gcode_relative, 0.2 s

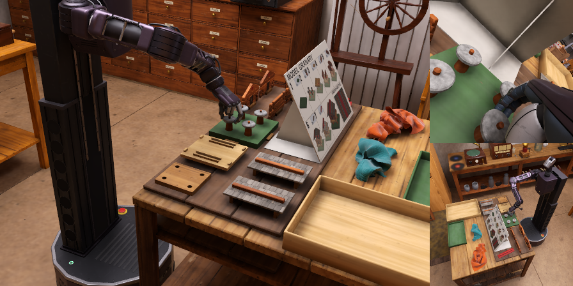R 486 57 81, 0 0 -100, 100 -9 0, 39, tips 13 13 104, 20 64 106, 5 65 105, -9 36 47, -18 35 43. Base. Camera 977 -1270 778, -33 81 -49, 92 39 3

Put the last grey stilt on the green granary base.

G91 G1 X0.0 Y0.0 Z0.0 A0.0 B0.0 C0.0 S44.0
M100 (thumb) -1.5 -23.6 3.7
M100 (index) 1.3 12.0 1.1
M100 (middle) 0.2 13.0 2.3
